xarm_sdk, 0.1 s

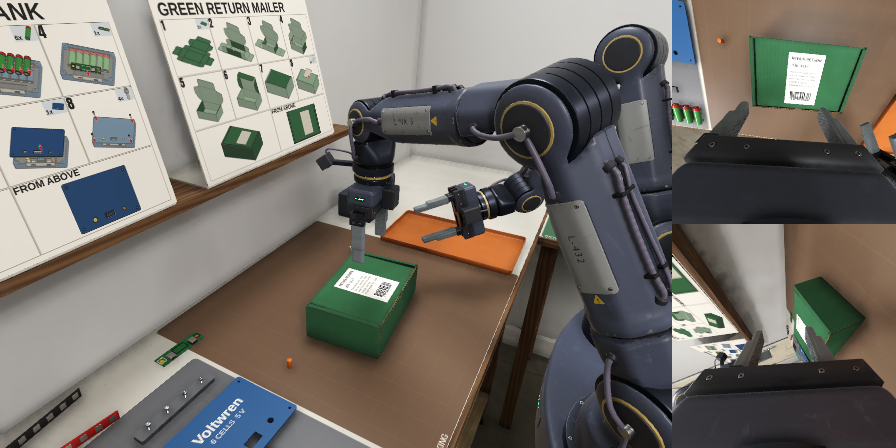R 479 -149 158, 76 58 -29, -34 -3 -94, 60. L 510 50 199, 0 0 -100, 10 -99 0, 100. Base. Camera 192 696 593, 46 -77 -45, -86 -52 0
right.set_servo_cartesian([479.0, -148.7, 158.4, -107.3, 9.9, -55.8])
right.set_gripper_position(460)
left.set_servo_cartesian([509.7, 50.0, 198.7, 179.9, 0.0, 5.8])
left.set_gripper_position(773)
base.move(0.0, 0.0, 0.0)

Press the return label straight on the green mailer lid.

finish()
